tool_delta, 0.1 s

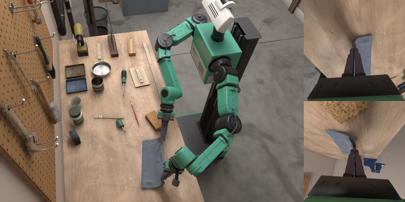R 96 1190 652, -10 68 -73, 100 6 -8, 2. L 95 1188 451, -28 96 0, -96 -28 2, 2. Camera 2134, 3 80 60, 100 -3 0

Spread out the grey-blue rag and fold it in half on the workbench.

R515523511498499500498 L500473513499500500503
